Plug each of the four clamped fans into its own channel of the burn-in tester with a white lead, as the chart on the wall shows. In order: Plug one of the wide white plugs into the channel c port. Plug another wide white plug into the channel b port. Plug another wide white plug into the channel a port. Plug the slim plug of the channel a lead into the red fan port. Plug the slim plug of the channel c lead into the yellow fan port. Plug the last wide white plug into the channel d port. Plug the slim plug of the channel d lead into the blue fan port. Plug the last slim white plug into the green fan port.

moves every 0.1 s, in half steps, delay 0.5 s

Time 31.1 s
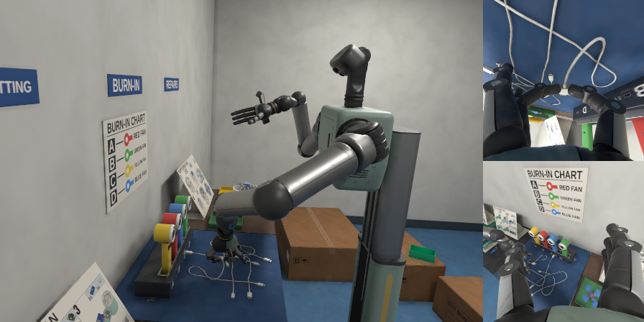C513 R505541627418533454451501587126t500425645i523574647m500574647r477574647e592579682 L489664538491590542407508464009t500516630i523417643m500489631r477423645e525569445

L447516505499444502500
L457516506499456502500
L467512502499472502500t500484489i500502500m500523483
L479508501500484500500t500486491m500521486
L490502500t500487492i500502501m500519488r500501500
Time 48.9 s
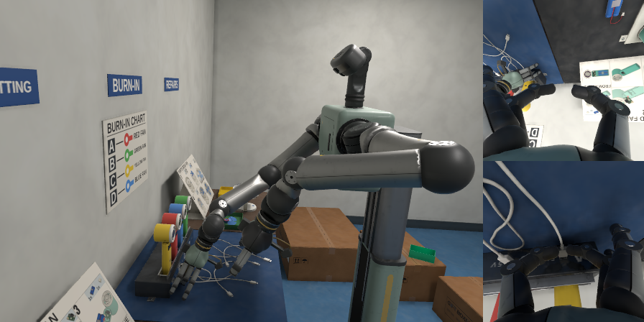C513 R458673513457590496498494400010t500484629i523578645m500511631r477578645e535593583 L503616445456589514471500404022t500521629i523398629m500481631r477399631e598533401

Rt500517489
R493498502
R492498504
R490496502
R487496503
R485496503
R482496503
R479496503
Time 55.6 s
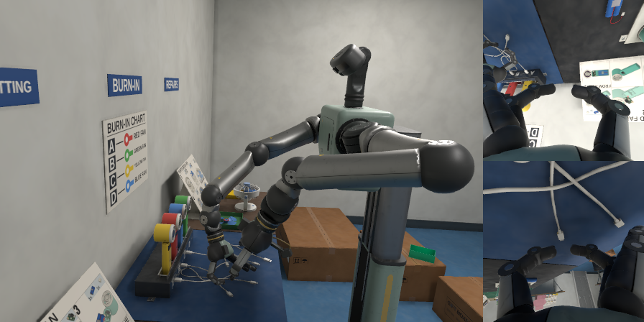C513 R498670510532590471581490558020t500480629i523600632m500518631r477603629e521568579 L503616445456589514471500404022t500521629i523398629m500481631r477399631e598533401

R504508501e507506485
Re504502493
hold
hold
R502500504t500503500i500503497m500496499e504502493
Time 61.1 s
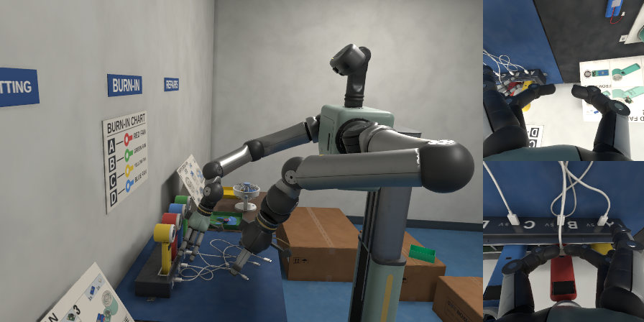C513 R458653539461592492511496401005t500485630i523578645m500508631r477582643e518571611 L503616445456589514471500404022t500521629i523398629m500481631r477399631e598532401

R500498503
R499498502
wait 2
R498500506506500499500
R494502508510502498500
R491502505
R490500502
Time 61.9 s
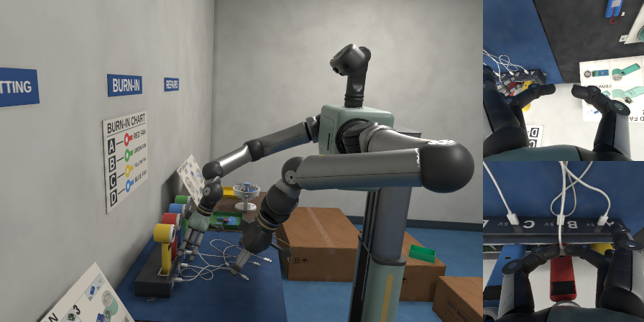C513 R457653539461592492511496401005t500485630i523578645m500508631r477579645e518571611 L503617445456589514471500404022t500521629i523398629m500481631r477399631e598532401

R492500504
R493498502t500508495m500489494r500499500
Rt500509494m500488492
Rt500510493m500486491
Rt500511493m500484490
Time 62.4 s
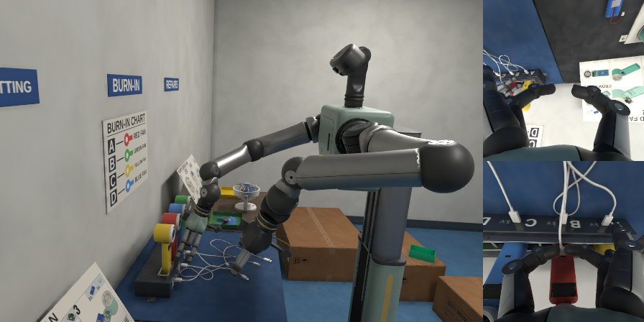C513 R455654540462592496510500401005t500485630i523578645m500508631r477579645e517570607 L503617445456589514471500404022t500521629i523398629m500481631r477399631e598532401

Rt500512492m500483488
Rt500513491m500481487
hold
hold
R496498502503502503500t500517488m500476482
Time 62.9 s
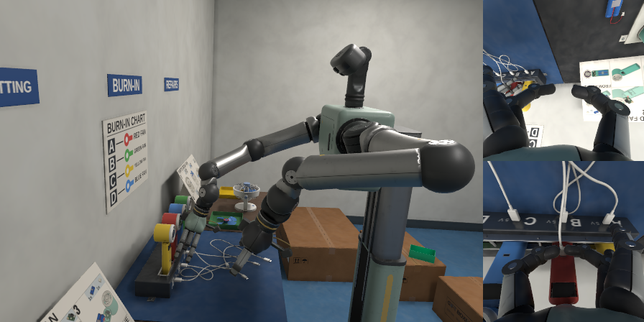C513 R454654540462592496511500401005t500485630i523578645m500508631r477578645e517570606 L503616445456589514471500404022t500521629i523398629m500481631r477399631e598533401

R496498502506502502500t500518488m500475481
R494498501507500501500
R494498501509500502500t500518487
hold
R492498501
R490498502497500500500
R489498501496500499500
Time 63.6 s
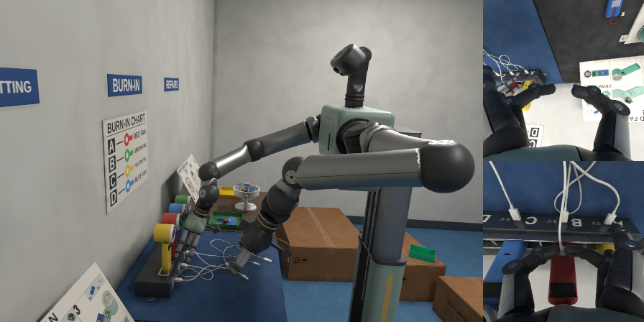C513 R454654540461592500510504401005t500485630i523578645m500508631r477578645e517570604 L503616445456589514471500404022t500521629i523398629m500481631r477399631e598533401

R486498501
R483498499 L499500502
R480498499
R479496501
R479496501
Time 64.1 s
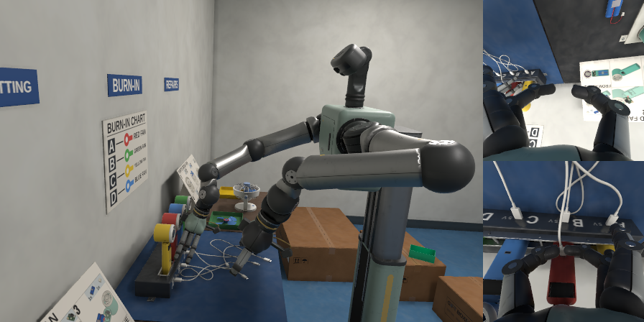C513 R454654540461592501510506401005t500485630i523578645m500508631r477578645e517569602 L503616445456589514471500404022t500521629i523398629m500481631r477399631e598533401

R483496502
hold
R490496502
hold
hold
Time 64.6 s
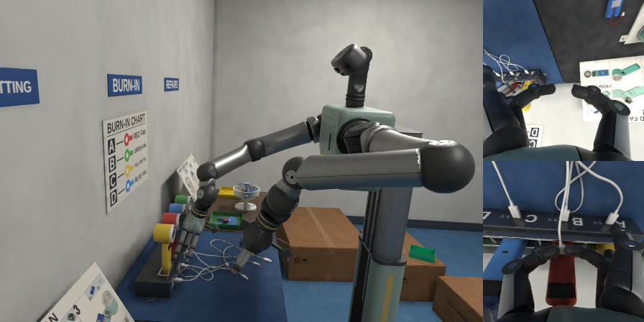C513 R453654539462592501511505401005t500485631i523578645m500508631r477578645e517569602 L503617445456589514471500404022t500521629i523398629m500481631r477399631e597533401

hold
hold
R501496506
R509498508
R515498507
R518498507t500517487m500478484
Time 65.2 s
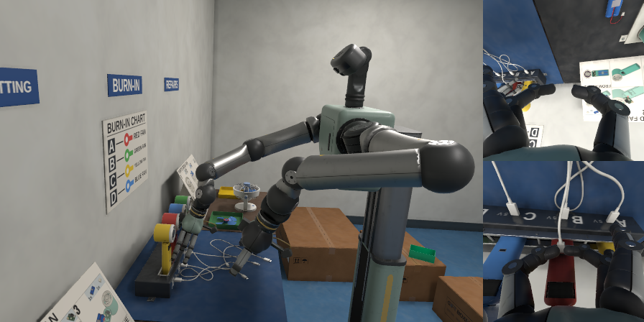C513 R452654539462592500512505401005t500485631i523578645m500508631r477577645e517569601 L503616445456589514471500404022t500521629i523398629m500481631r477399631e598533401

Rt500515488i500498501m500489496r500498501
Rt500510493i500497501m500496503
Rt500511493i500499500m500495503r500499501
Rt500513492m500491498r500501500
Rt500515490i500502499m500488494
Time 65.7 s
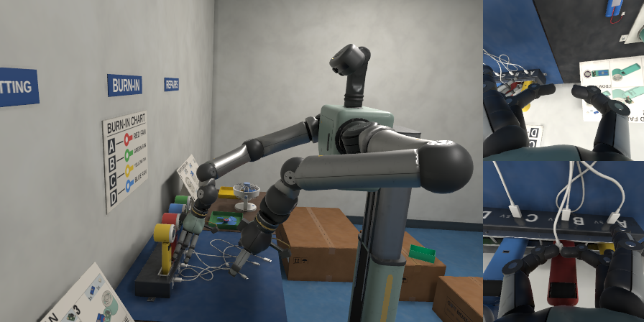C513 R453654540461592501510505401000t500486631i523578645m500499623r477577645e517569603 L502617445456589514471500404022t500521629i523398629m500481631r477399631e598533401

Rt500517488m500485491
Rt500518486m500483489
R504498501499500502500t500517487i500502499r500501499
R504498498495500503500t500510492i500509496m500493496r500509495
R507498495492502506500t500499497i500517491m500508502r500518490
